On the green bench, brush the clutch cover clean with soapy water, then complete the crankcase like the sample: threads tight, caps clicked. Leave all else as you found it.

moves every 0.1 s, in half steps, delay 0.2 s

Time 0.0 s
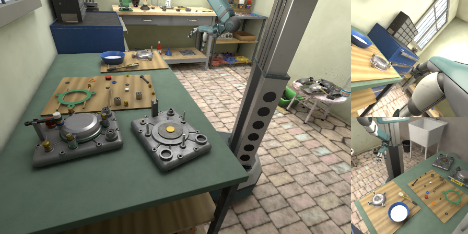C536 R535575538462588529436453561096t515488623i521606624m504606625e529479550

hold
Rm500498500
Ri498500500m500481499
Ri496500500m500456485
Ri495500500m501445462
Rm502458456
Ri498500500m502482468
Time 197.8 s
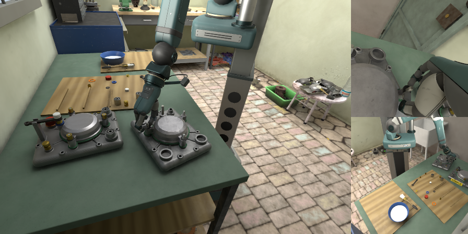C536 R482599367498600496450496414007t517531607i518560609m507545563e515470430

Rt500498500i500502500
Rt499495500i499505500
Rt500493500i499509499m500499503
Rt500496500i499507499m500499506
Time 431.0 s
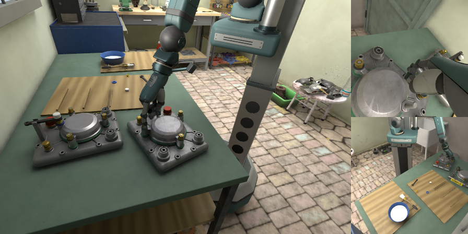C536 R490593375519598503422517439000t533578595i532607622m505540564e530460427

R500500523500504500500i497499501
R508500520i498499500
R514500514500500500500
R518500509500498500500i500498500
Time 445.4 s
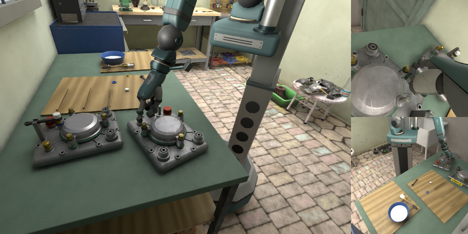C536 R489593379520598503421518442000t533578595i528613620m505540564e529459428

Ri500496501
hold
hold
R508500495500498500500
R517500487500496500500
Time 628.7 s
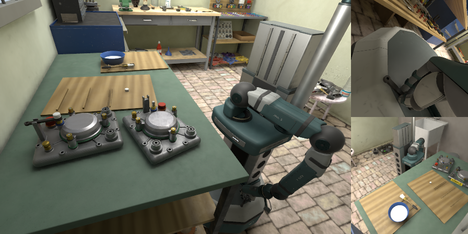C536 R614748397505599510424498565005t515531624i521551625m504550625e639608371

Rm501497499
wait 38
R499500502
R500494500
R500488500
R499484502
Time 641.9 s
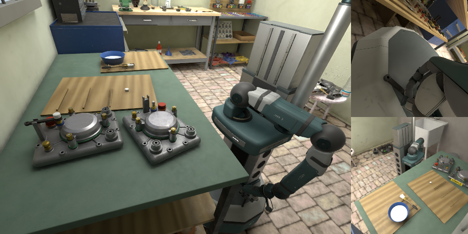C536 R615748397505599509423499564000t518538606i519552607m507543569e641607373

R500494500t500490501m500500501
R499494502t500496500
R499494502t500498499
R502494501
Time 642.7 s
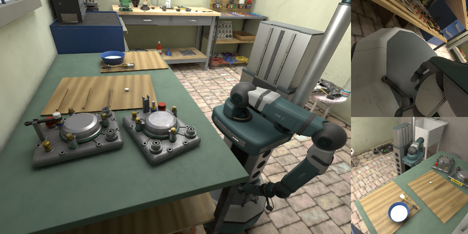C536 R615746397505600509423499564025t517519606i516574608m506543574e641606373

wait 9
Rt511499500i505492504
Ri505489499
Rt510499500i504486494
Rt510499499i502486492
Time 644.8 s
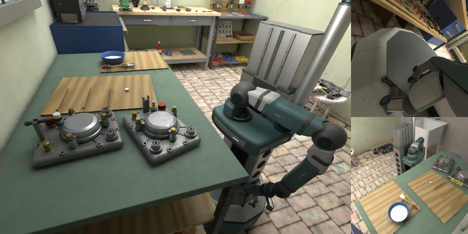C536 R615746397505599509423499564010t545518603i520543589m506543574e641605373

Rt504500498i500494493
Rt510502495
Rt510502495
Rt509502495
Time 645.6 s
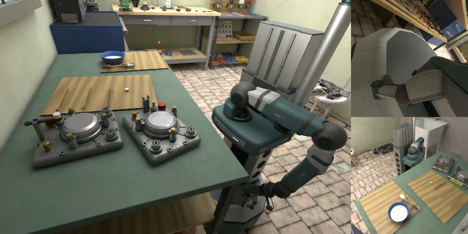C536 R615746397505599509423499564002t568521593i520533576m506543574e641605373

Rt509504491
Rt508504491
Rt508504490
Rt507505489
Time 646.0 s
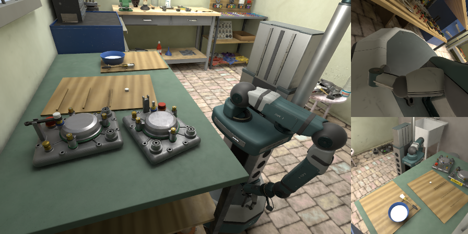C536 R615746397505599509423499564000t580525582i520533576m506543574e641605373

Rt507505489
Rt506505489
R499506502503498499500
R496514505503496499500
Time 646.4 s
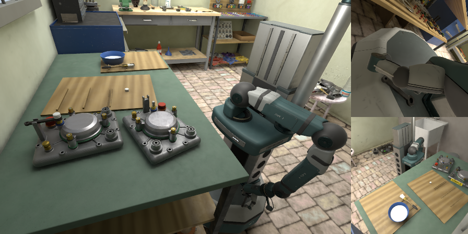C536 R615746397505599509423499564000t589531569i520533576m506543574e641605373

R495520507503496497500
R493522508503496497500
R494522506503496497500
R496518505
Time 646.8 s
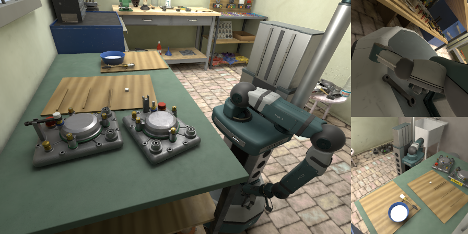C536 R615748398506599510422498562000t593534562i520533576m506543574e641608373

R499510504501498498500
hold
R500500500
hold
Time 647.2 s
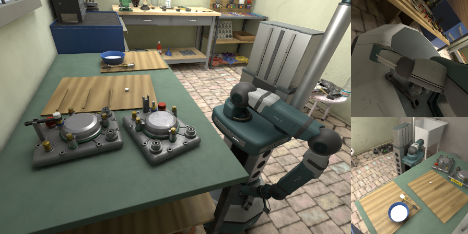C536 R614752399507599512420499560000t593534562i520533576m506543574e640612373

Rt494496511i501507514
Rt478489529i499532530
Rt459485537i497538528
Rt442487532i497530515
Rt445493518i496519504
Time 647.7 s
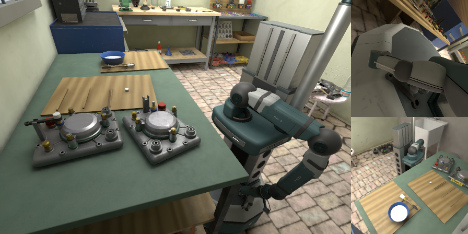C536 R614752399507599512420499560000t586529574i521541591m506543574e640612373

Rt465498507
Rt483500501
Rt493501499
hold
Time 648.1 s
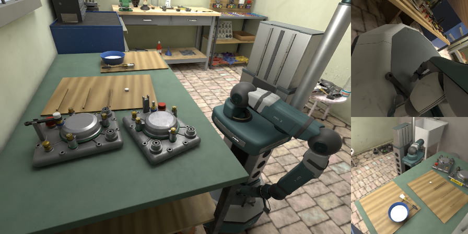C536 R614752399507599512420499560028t523516608i517575607m506543574e640612373

hold
hold
Rt514498499i505492504
Ri505491502
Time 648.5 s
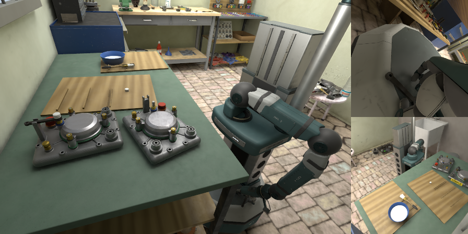C536 R614752399507599512420499560028t516518607i516577607m506543574e640612373

Rt514499499i505487497
R501502498500500500500t513499498i502486494
R500500500t513500498i501487495
Rt513500497i500489496
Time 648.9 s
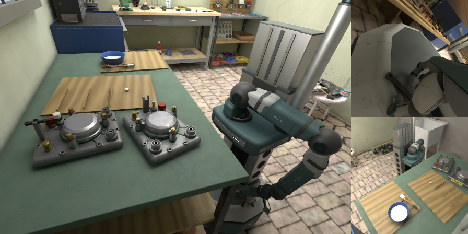C536 R614752399507599512420499560023t531516606i522565607m506543574e640612373

Rt513500497i499489496
Rt513501496i499490495
Rt512501495i498490494
Rt512502494i499490494
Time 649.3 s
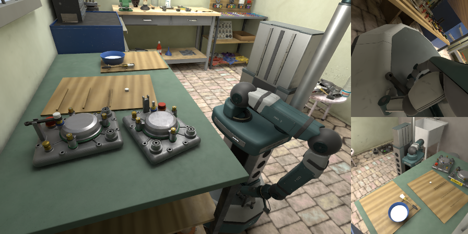C536 R614752399507599512420499560016t548516603i522550602m506543574e640612373

Rt512502494i499491494
Rt511502493i499491493
Rt511503493i499492493
Rt510503492
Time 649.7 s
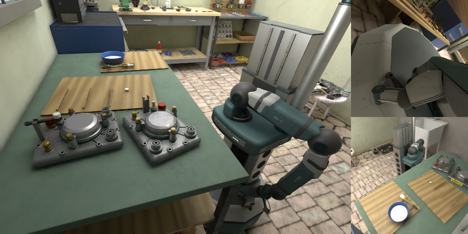C536 R614752399507599512420499560008t564518595i520538594m506543574e640612373

R500502500t510503491
Rt509503491
Rt509504491
Rt508504491
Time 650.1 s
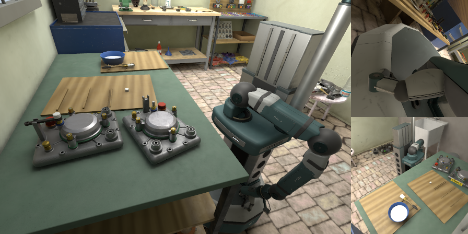C536 R614752399507599512420499560000t577522585i519531588m506543574e640612373

Rt508504490
Rt505503493
hold
R500502500
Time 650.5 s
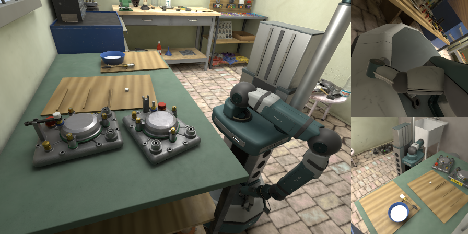C536 R614752399507599512420499560000t587527574i519531588m506543574e640612373

hold
R500502500
hold
hold
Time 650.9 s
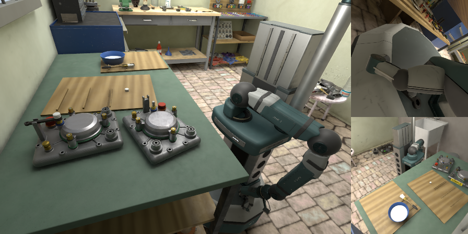C536 R614752399507599512420499560000t589528571i519531588m506543574e640612373

Rt492497511i502510509
Rt471492526i499536519
Rt447491532i497540518
Rt439495523i496527509
Rt456500510i497516502
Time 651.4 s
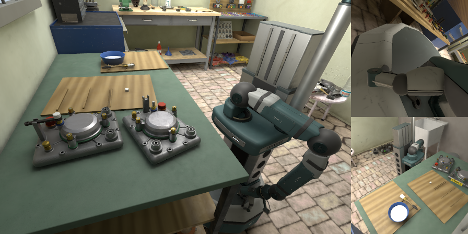C536 R614752399507599512420498560011t572522590i521552602m506543574e640612373

Rt476501502i499506500
Rt487501500
Rt493500499
Rt497500499
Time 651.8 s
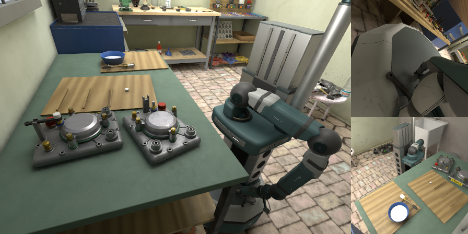C536 R614752399507599512420499560025t519519607i517574607m506543574e640612373

Rt501500500
Rt502500501i499501501
Rt502500501
hold
Rt501505500i500495501
Rt501508500i500496500
R503502497t501505498i501494498m500500499
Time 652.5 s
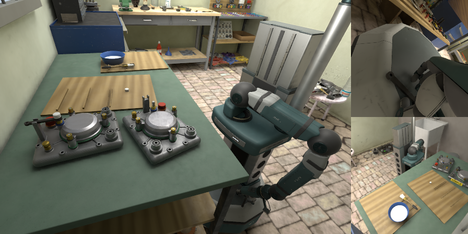C536 R614752399507599512420498560024t516519607i516574607m506543574e640612373

R506502496t501502500i501495500m499500500
R505500498t501505500i501496500
R503500497t500501501i500496501
R503500497t500501500i500496500
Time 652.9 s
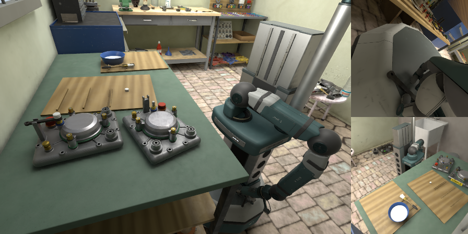C536 R614752398507599512420498560015t517526606i517568607m506543574e640612373

R503500497500498500500t500501500m501500500
R505500498t500503500i500498500
Rt500505498i501494498m500500499
R500500500500500500500t501512494i502488494m500500497
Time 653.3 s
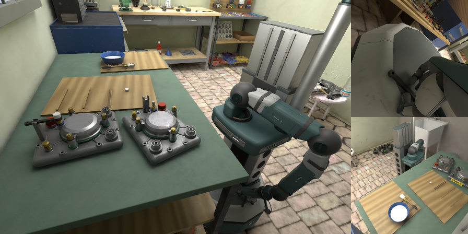C536 R615752398507599512420499560011t517528606i518565607m506543574e640612373

Rt500501499i500498499m500501500
Rt500497502i499504503m500500502
Ri499507504
Ri499504502m500500501
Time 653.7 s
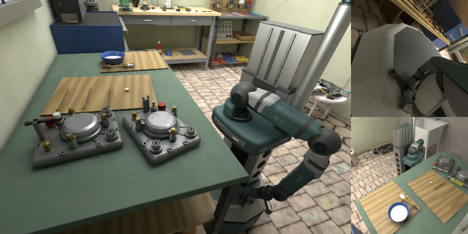C536 R615752398507599512420498560001t518535604i519558605m506543572e641612373

Rt500504501i500496501
hold
hold
Rt500498500i501495500
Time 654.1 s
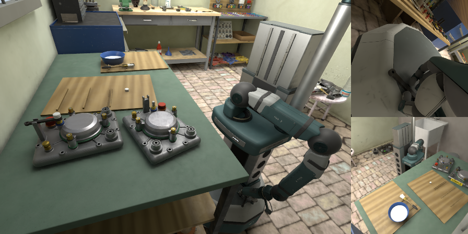C536 R615752398507599512420498560006t518532606i518562608m506543574e641612373

Ri501495500
Rt500498499i500499499
R501502498t500502498i500499498m500500499
Rt500504498i500499498m500500497
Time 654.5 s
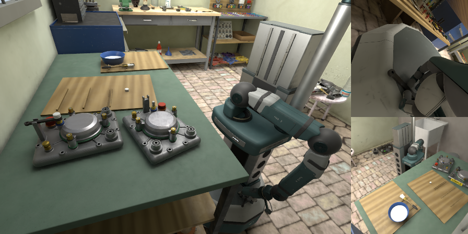C536 R615752398507599512420498560002t518533607i519556608m506543574e641612373

Ri500497499
Rm500500497
Rm500500497
Rt500503499m500500497
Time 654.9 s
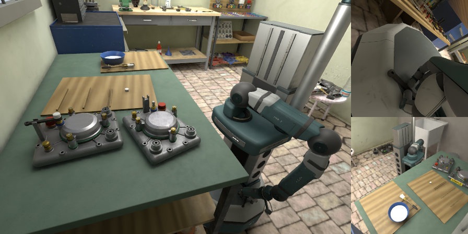C536 R615752398507599512420498560001t518534606i519556607m506544572e641612373

Ri501497499m500500497
Rm500500497
R500498500
R500494500m500500497
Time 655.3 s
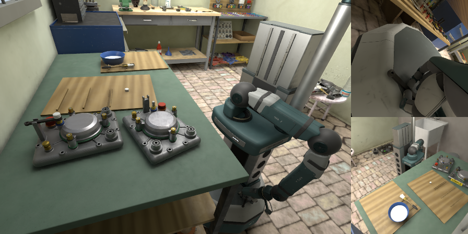C536 R615752398507599512420498560000t517535606i519556607m507544568e641612373

R500490500
R500484500
R500484500i500496498m500501499
R500486500
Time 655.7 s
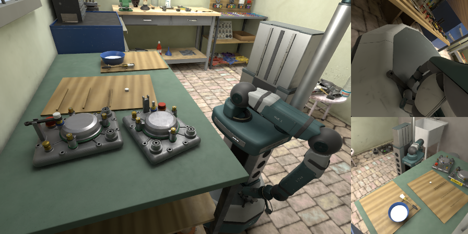C536 R615751398507599512420498560000t517535606i519556608m507544565e641611373

R500490500
R500496500
hold
hold
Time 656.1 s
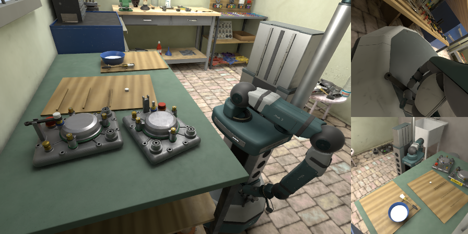C536 R615748398507599512420499560000t517534606i519555608m507545564e641608373

R500504500
R500508500
R500510500
R500510500
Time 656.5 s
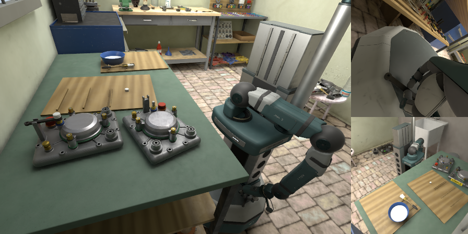C536 R615749398507599512420498560001t517534606i519555608m507545564e641609373

R500508500
R500506500
hold
hold
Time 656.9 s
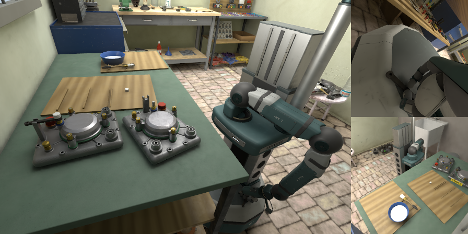C536 R615751398507599512420498560001t517534606i519555608m507545564e641611373

hold
Rt500502499i500498499
Rt500500499i500499500
Rt500498500i500502500
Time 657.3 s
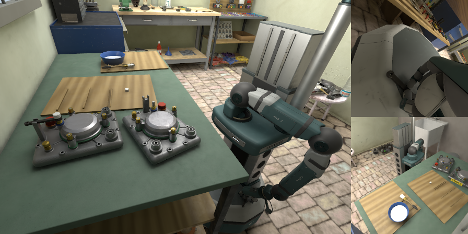C536 R615751398507599512420498560001t517534606i519555608m507545564e641611373

Rt500495501i499505500
Rt499490501i498512500m500500502
Rt499487500i498517500m500499506
Rm500499507
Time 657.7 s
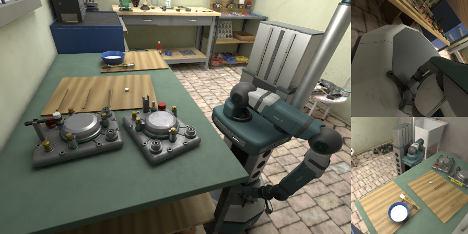C536 R616751398507599512420498560006t517531606i518559608m507545564e641611373

Rt500494500m500499507
Rt500498500
Rm500500503
hold
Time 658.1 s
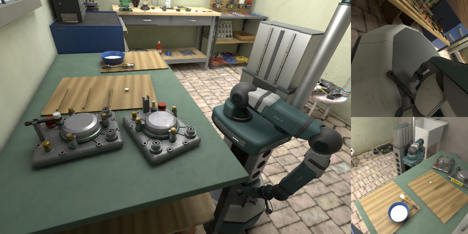C536 R616751398507599512420498560024t517520606i516574608m507543572e641611373

hold
Rt512499500i505492504
Ri505488497
Rt511499500i504487496
Rt510499499i501486493
Rt510499499i500489496
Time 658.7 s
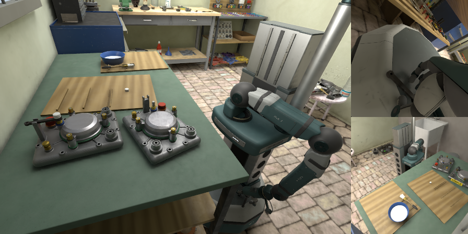C536 R616751398507599512420498560022t525518606i520568610m507543574e641611373

Rt510500498i500489496
Rt509500498i499490495
Rt509500498i499490495
Rt509500497i498490494
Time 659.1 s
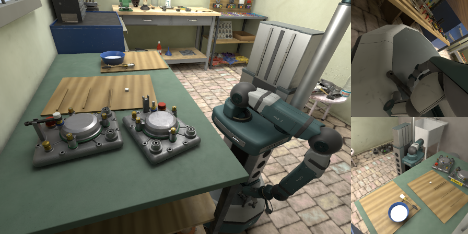C536 R615751398507599512420498560015t537518605i522552602m507543574e641611373

Rt510501497i499491494
Rt509501496i499491493
Rt510501496i500491493
Rt510501495i500494494
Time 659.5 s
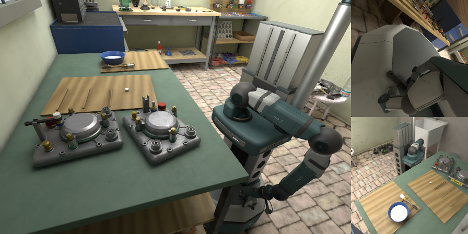C536 R616751398507599512420498560009t549518602i520540595m507543574e641611373

Rt510501495
Rt509502495
Rt509502494
Rt509503493
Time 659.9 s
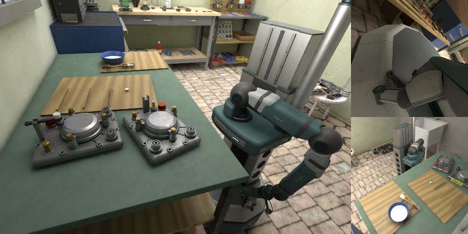C536 R615751398507599512420498560003t561519596i520531588m507543574e641611373

Rt508503493
Rt508503493
R498502499t508503492
R493506502503502503500t508503492
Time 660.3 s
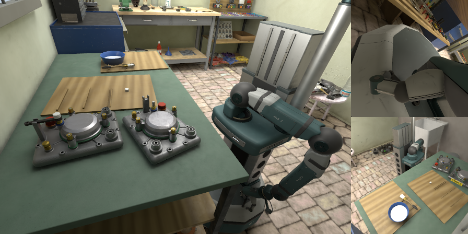C536 R615751398507599512420498560000t573522588i520531588m507543574e641611373

R486510503505504504500t508504491
R489508502505504504500
hold
hold
